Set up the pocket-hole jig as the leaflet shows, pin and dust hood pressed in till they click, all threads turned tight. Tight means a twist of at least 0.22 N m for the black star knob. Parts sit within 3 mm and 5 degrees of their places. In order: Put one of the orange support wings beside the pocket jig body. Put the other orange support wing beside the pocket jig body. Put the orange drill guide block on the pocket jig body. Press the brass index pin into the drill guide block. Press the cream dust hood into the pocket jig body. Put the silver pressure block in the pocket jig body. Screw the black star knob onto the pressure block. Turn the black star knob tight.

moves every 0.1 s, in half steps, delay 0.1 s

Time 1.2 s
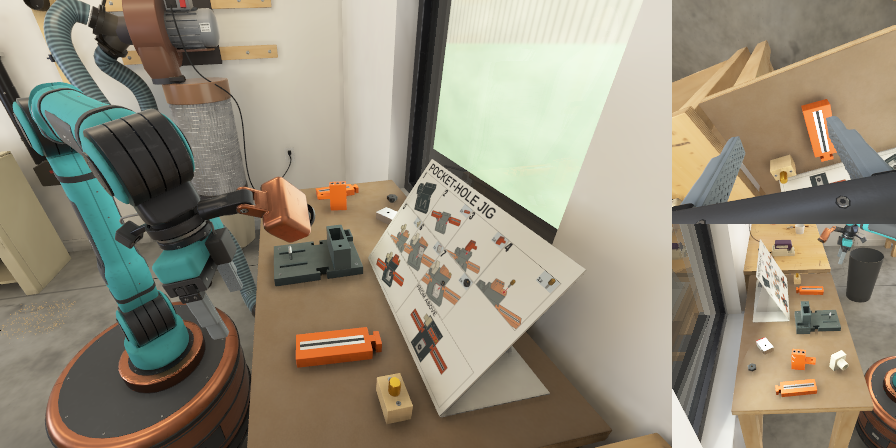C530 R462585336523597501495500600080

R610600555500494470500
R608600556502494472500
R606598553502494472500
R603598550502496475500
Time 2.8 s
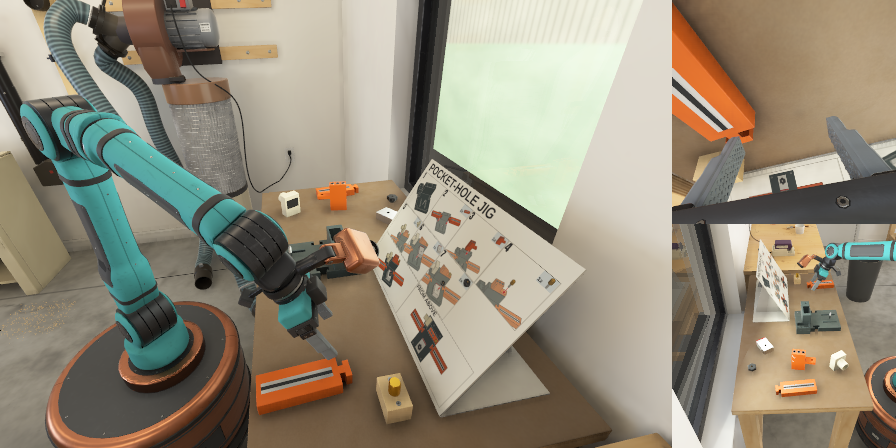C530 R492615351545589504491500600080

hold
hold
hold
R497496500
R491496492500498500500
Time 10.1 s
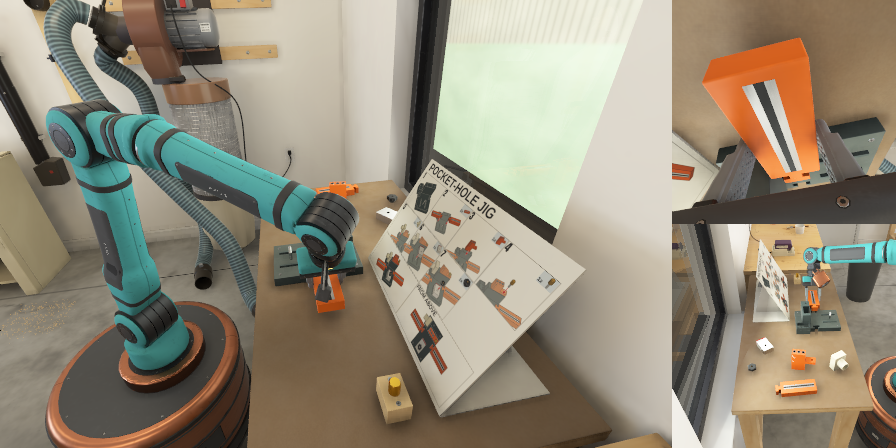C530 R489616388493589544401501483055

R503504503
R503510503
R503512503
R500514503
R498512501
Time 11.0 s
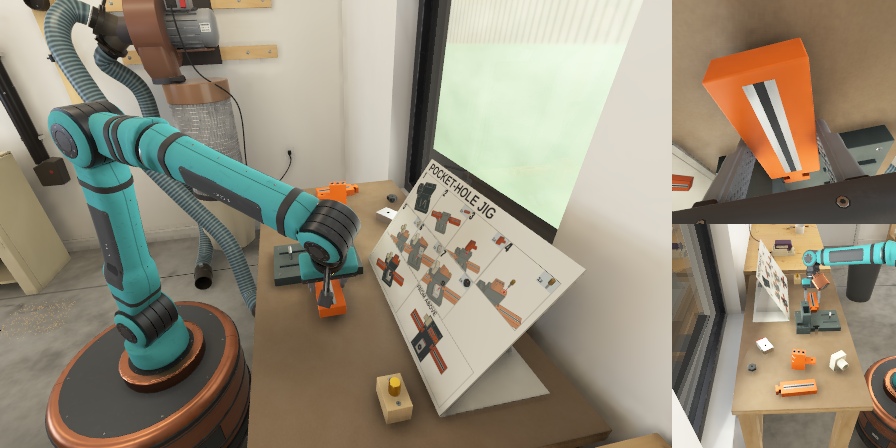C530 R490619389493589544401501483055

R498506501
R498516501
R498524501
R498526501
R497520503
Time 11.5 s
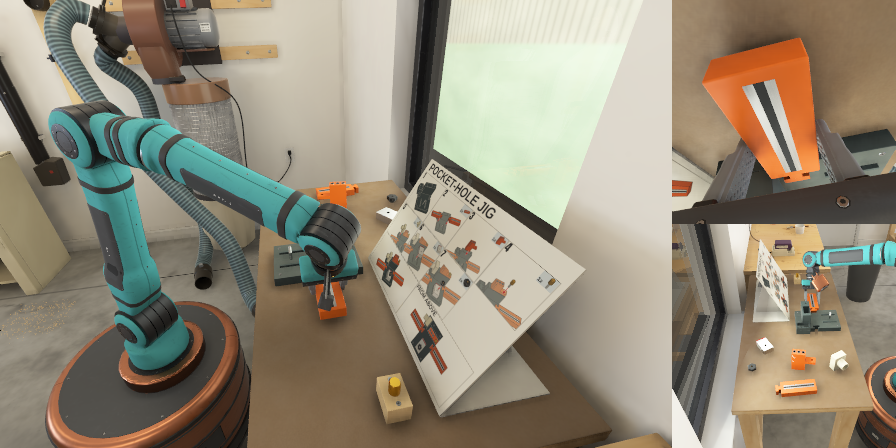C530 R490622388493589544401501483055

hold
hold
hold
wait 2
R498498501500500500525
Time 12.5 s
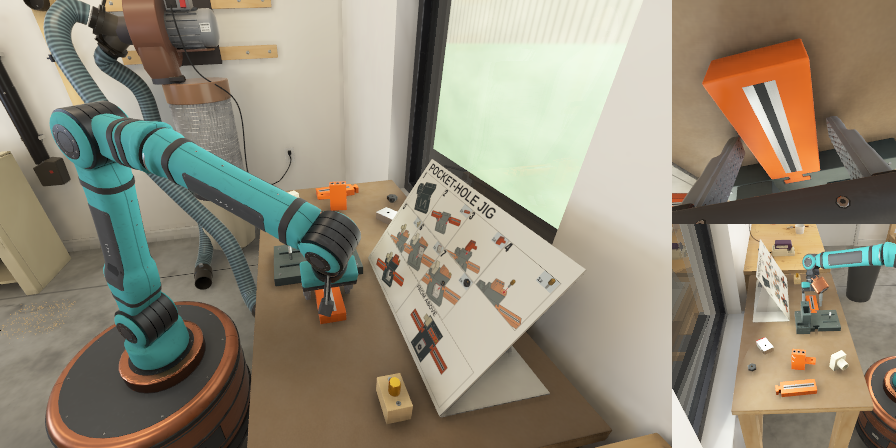C530 R490624389493589544401500483080

R501472489
R501446486
R501418489500502500500
R498400510500508500500
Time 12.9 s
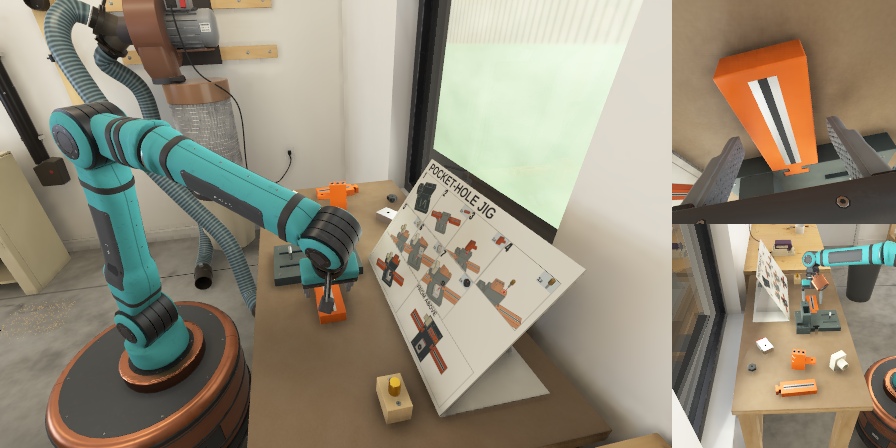C530 R491618387493589544401500483080

R494394542500516500500
R489400579500524500500
R485414610502532499500
R482428628503538500500
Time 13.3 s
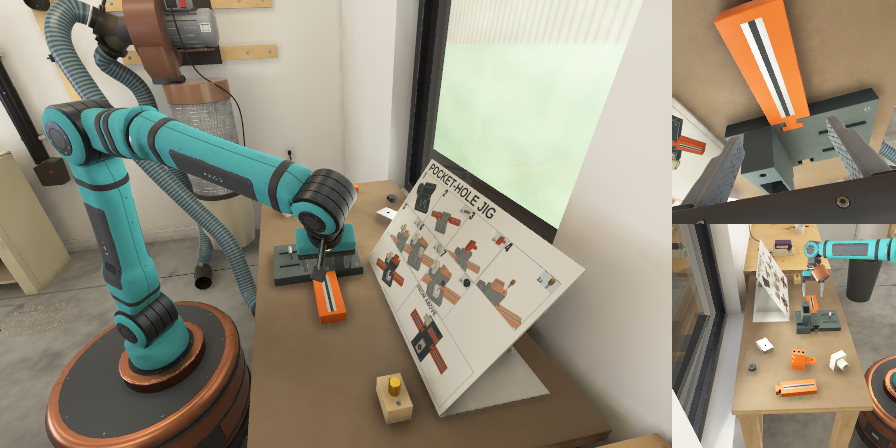C530 R490603395497589545400500494080

R481440636503542500500
R481450642503542500500
R481458645503542497500
R479464646503542497500
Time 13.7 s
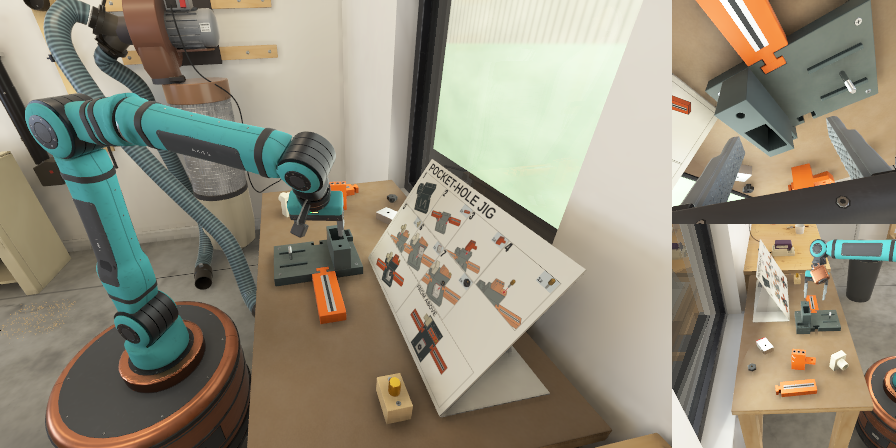C530 R487595416507589545401500516080

R479466646503542497500
R479470646504542499500
R481472648503542497500
R479476646503544497500
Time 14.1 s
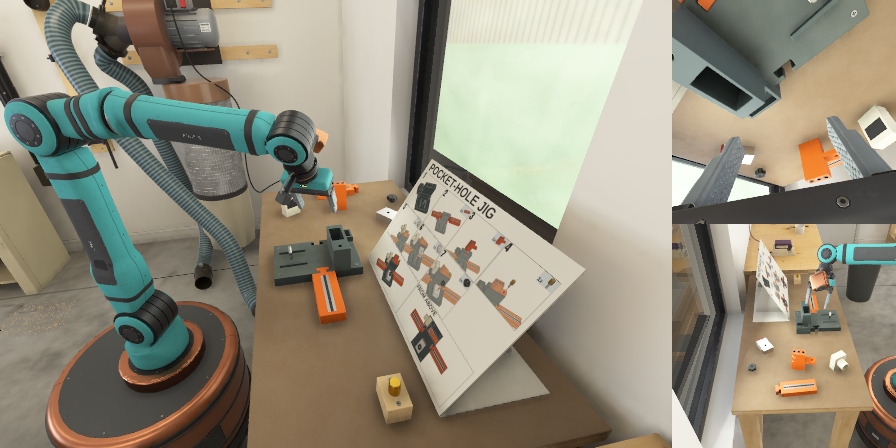C530 R484591438517589543407500537080

R481478648503544497500
R481482648503544497500
R482484646503542497500
R484488648505542496500
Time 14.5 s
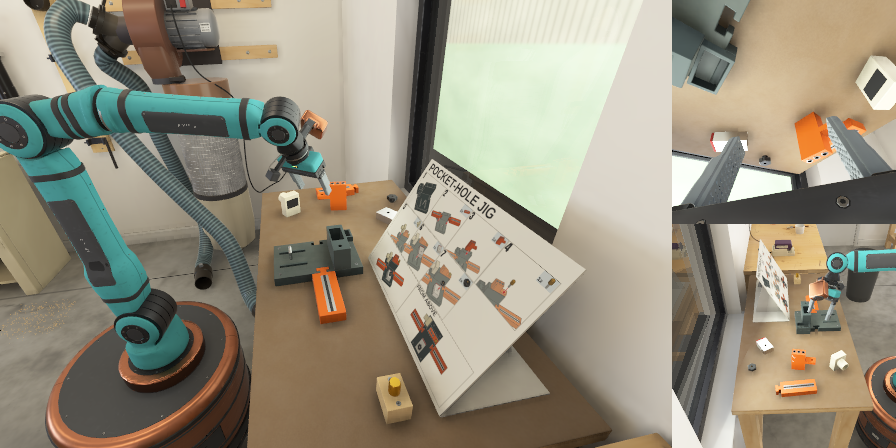C530 R482588460527588538418500558080

R486490648505542496500
R489496648505542496500
R492502648503542497500
R496510647503542497500
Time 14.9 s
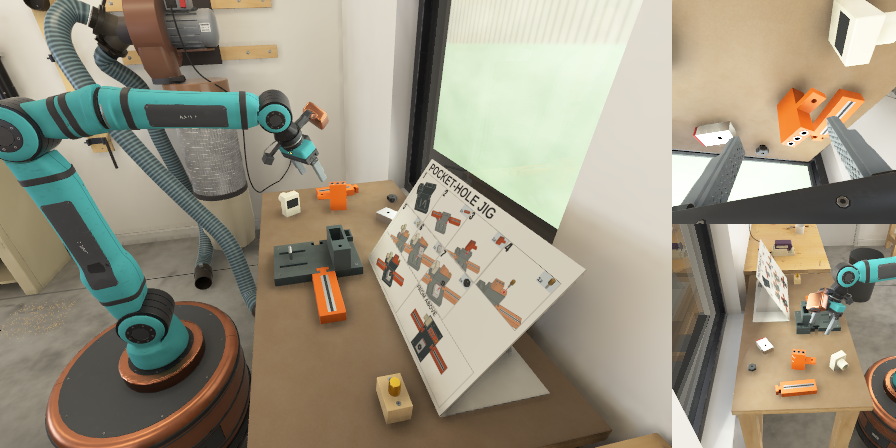C530 R480587482536588532433500575080

R501518646503542497500
R506528644503542497500
R514538640502542496500
R523554632502540496500
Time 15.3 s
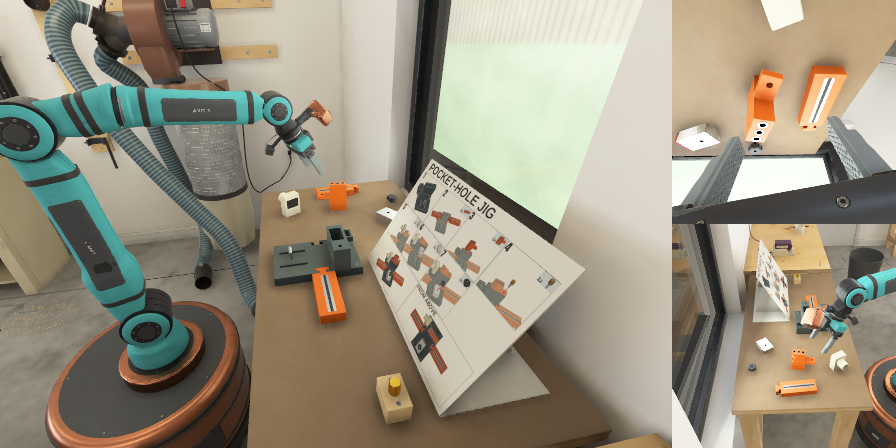C530 R481590502542587525450500586080

R532570621502540496500
R542584602503536497500
R550596584503530497500
R550596560502520499500
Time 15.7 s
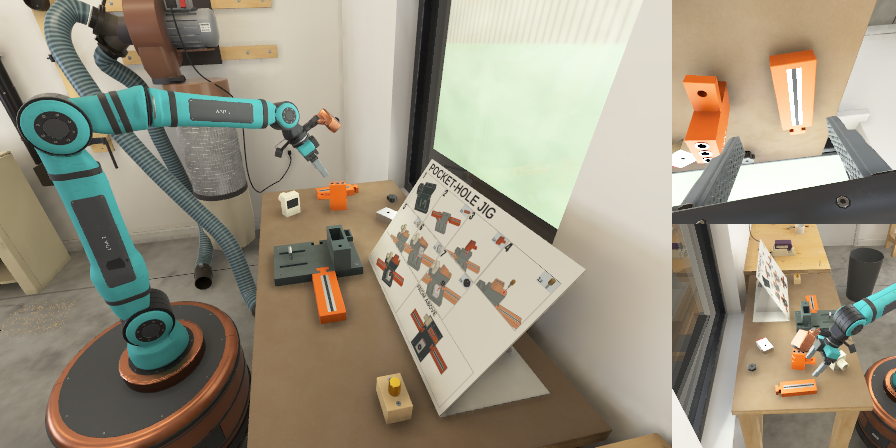C530 R487603521548586515471500596080

R544584538502512499500
R533560519
R518532508
R507512502
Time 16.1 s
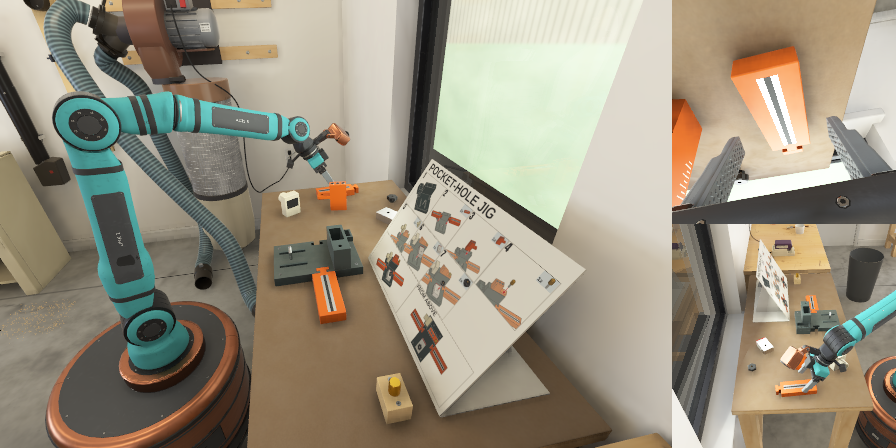C530 R493614527549586512476500597080

hold
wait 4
R499498496
hold
hold
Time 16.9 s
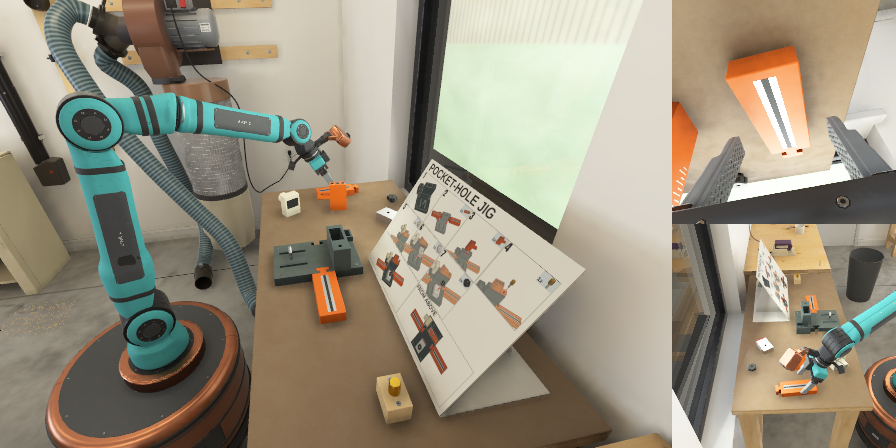C530 R494615527549586513476500597080

hold
hold
R504506499
R510518499
R518534503
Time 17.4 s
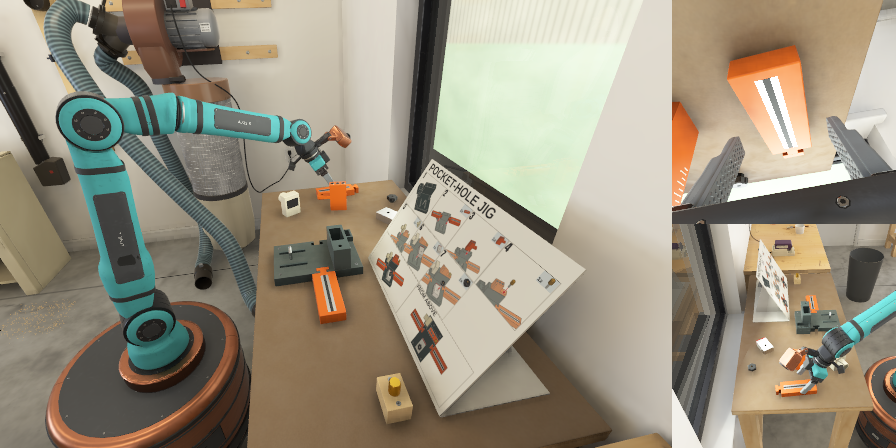C530 R494616527549586513476500597080

R525542504
R525540504
R521534503
hold
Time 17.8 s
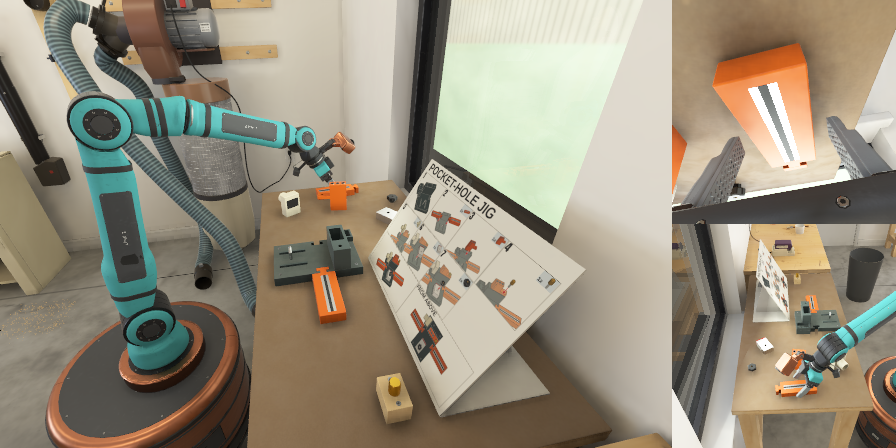C530 R498623527549586512476500597080

hold
R500500500
hold
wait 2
R497498497500500500460
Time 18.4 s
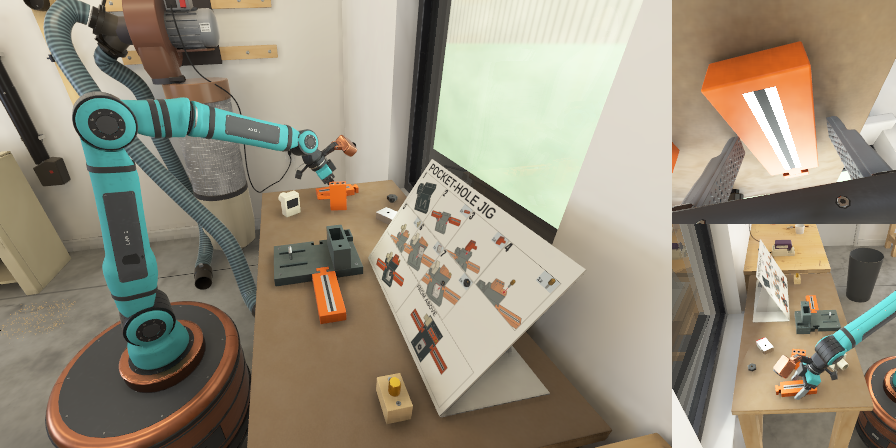C530 R499624528549586513476500597080

R497498497500500500460
R497498497500500500460
R499496498500500500490
R499494498500500500490
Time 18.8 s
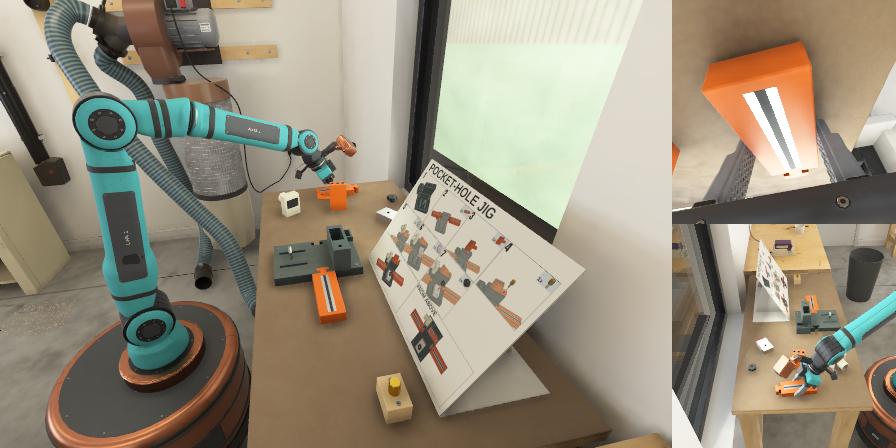C530 R499624528549586512476500597055

R499480498500500500490
R499466498
R499452498
R497448500
R499458498
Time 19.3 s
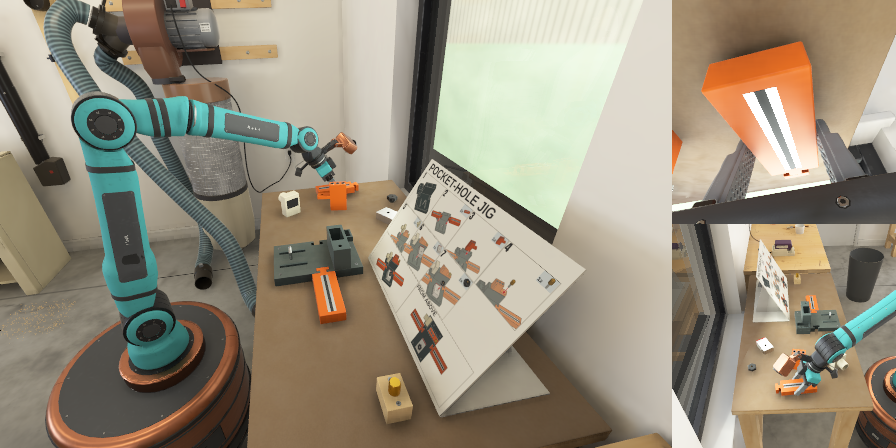C530 R499621528549586512476500597055

hold
R497488497
hold
hold
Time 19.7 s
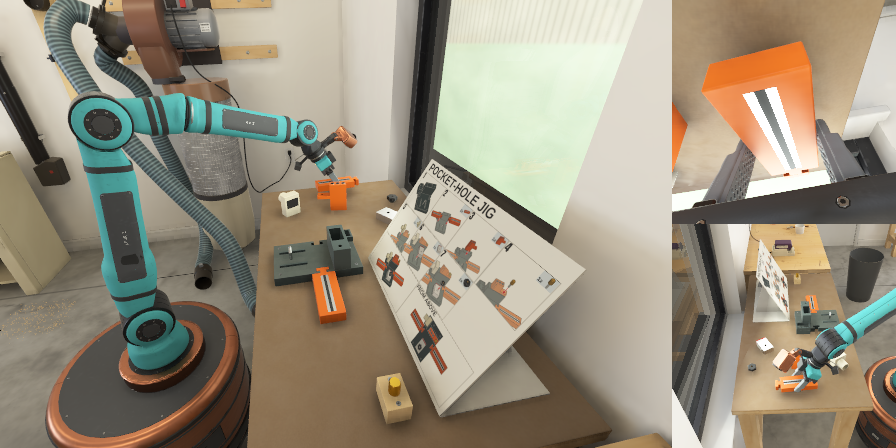C530 R499616528549586512476500597055

hold
R497478497500502500500
R498458494500506500500
R495428486500516500500
R493410474500530500500
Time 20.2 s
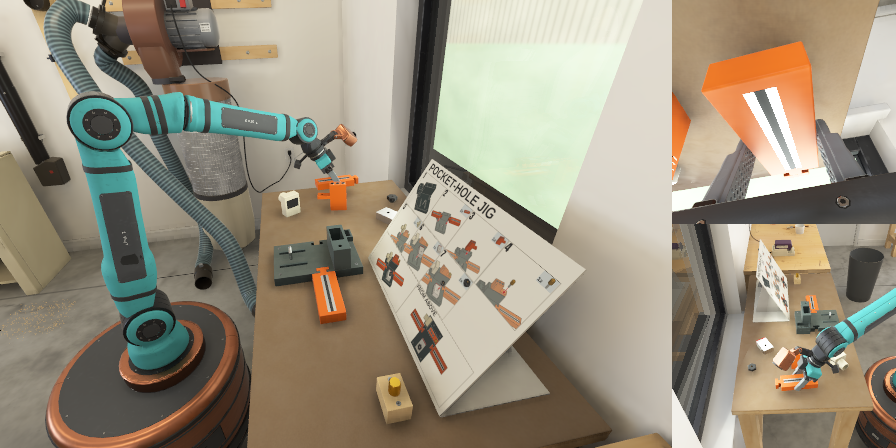C530 R499613527549586512477500597055

R491406460499540498500
R488414447499548498500
R486430433499552498500
R482442422500552500500
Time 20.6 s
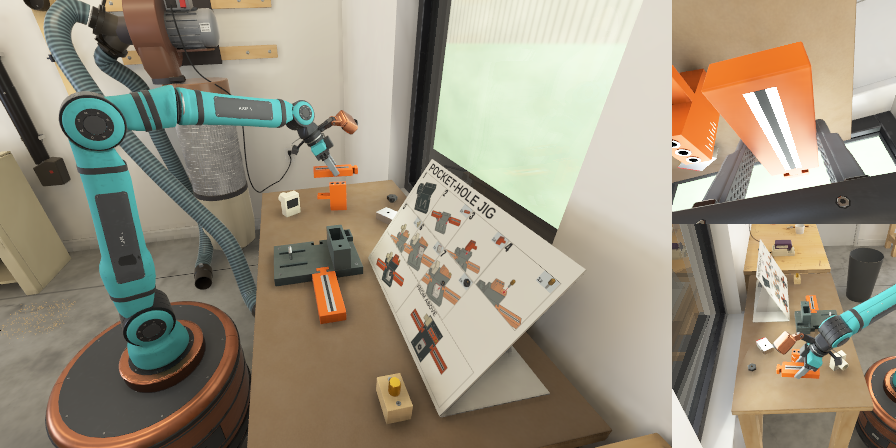C530 R498599520551586500501500600055

R479456412500554500500
R477470408500554500500
R476482404499554498500
R475490402499554498500
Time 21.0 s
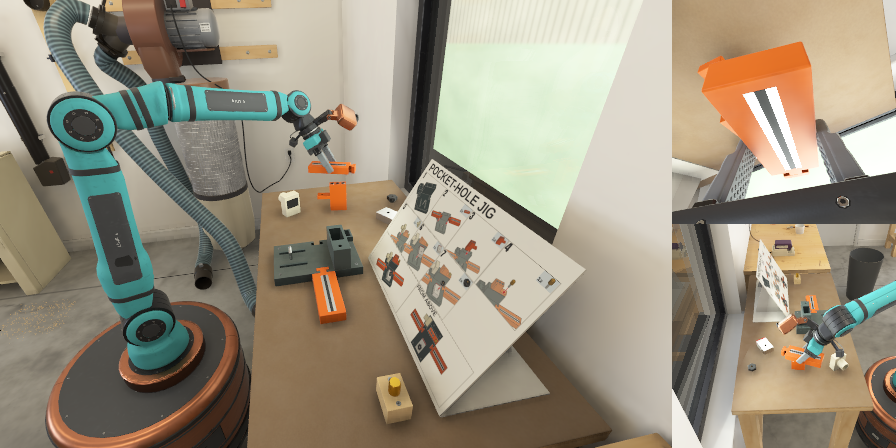C530 R495593507549586486528499596055

R474498401497552500500
R474504401498552501500
R474510403498552501500
R474514403500554500500
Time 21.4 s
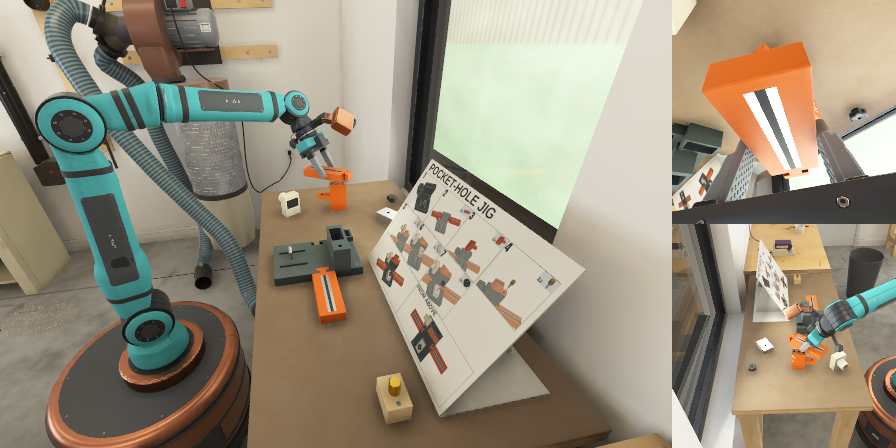C530 R491594493543586473553499585055

R472516405500554500500
R472520405498554501500
R473522406498554501500
R473526406498554501500
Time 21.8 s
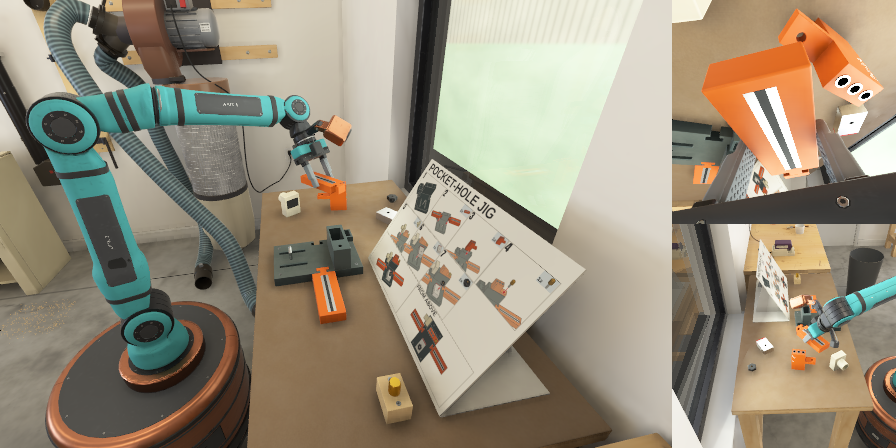C530 R487597478534586463575499566055

R473528409498554501500
R472530410498554501500
R471536413498552501500
R473544417500552500500
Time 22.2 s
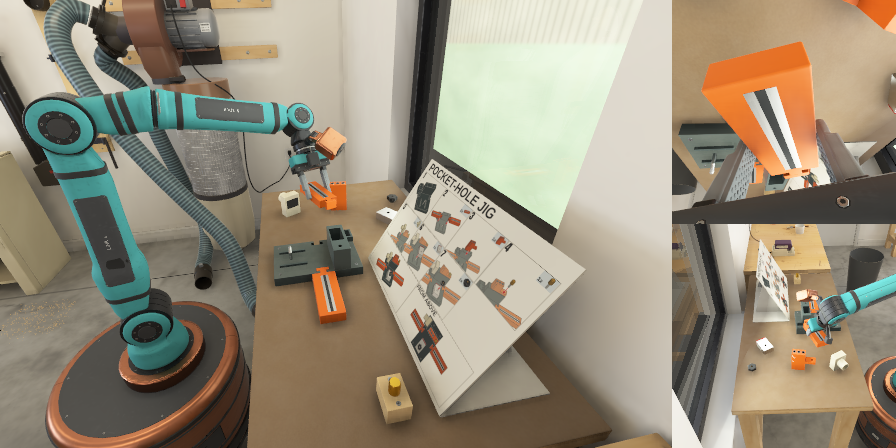C530 R483601465522586455591500542055

R474556422500548500500
R478564429500542500500
R482564446498530501500
R488554465
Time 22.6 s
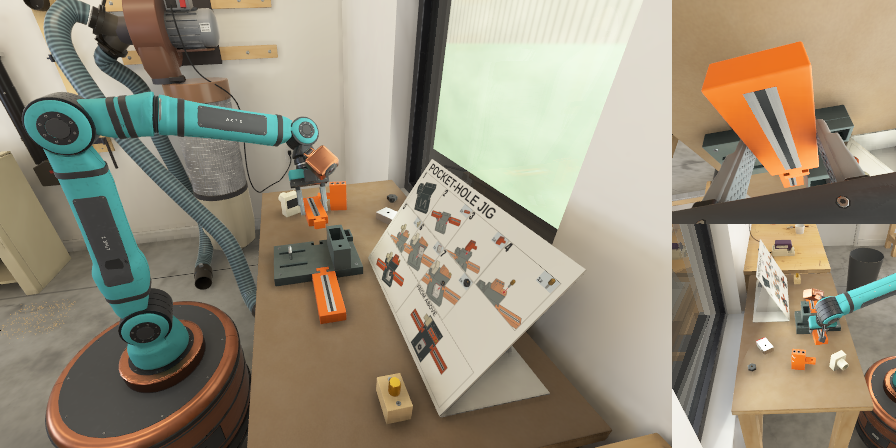C530 R480611454511587451598499520055

R493536483
hold
hold
R497500500
